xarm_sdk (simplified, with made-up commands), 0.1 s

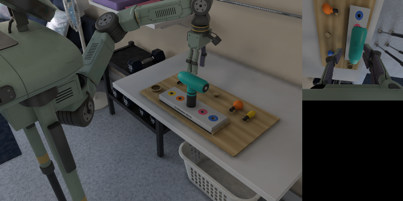R 704 -158 241, 0 1 -100, -100 -5 0, 60. Base. Camera -52 -693 738, 55 60 -59, 71 -70 -5
arm.set_servo_cartesian([704.4, -158.1, 241.2, -179.8, 0.7, -87.1])
arm.set_gripper_position(422)
base.move(0.0, 0.0, 0.0)

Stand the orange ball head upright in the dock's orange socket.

arm.set_servo_cartesian([722.1, -171.9, 239.9, -179.7, 0.5, -77.8])
arm.set_gripper_position(417)
base.move(-0.1, 0.2, 0.0)
